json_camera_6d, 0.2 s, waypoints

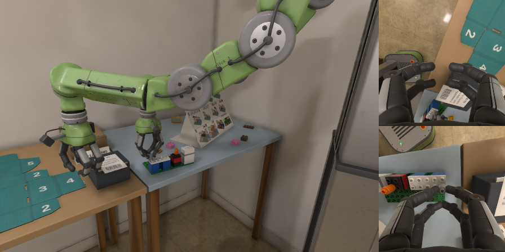R -155 104 866, -3 94 34, -85 15 -51, 9, tips 19 -12 146, 18 14 145, -18 5 146, -18 -5 145. L -302 129 636, -2 94 33, -85 -19 49, 23, tips 19 19 130, 18 -20 130, -18 -19 131, -18 19 131. Base. Camera 467, 3 -94 -34
{"right": {"position": [-0.155, 0.104, 0.866], "rotation": [0.529, 0.302, -0.793, -0.848, 0.153, -0.508], "gripper": 0.009, "thumb": [0.019, -0.012, 0.146], "index": [0.018, 0.014, 0.145], "middle": [-0.018, 0.005, 0.146], "ring": [-0.018, -0.005, 0.145]}, "left": {"position": [-0.302, 0.129, 0.636], "rotation": [-0.530, 0.270, -0.804, -0.848, -0.195, 0.493], "gripper": 0.023, "thumb": [0.019, 0.019, 0.130], "index": [0.018, -0.020, 0.130], "middle": [-0.018, -0.019, 0.131], "ring": [-0.018, 0.019, 0.131]}, "base": [0.000, 0.000, 0.000]}

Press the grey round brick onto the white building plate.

{"right": {"position": [-0.155, 0.109, 0.868], "rotation": [0.529, 0.303, -0.793, -0.848, 0.153, -0.507], "gripper": 0.000, "thumb": [0.019, 0.007, 0.136], "index": [0.018, -0.013, 0.132], "middle": [-0.018, -0.021, 0.130], "ring": [-0.018, 0.020, 0.130]}, "left": {"position": [-0.302, 0.129, 0.636], "rotation": [-0.530, 0.270, -0.804, -0.848, -0.195, 0.493], "gripper": 0.023, "thumb": [0.019, 0.019, 0.130], "index": [0.018, -0.019, 0.130], "middle": [-0.018, -0.019, 0.130], "ring": [-0.018, 0.019, 0.130]}, "base": [0.000, 0.000, 0.000]}
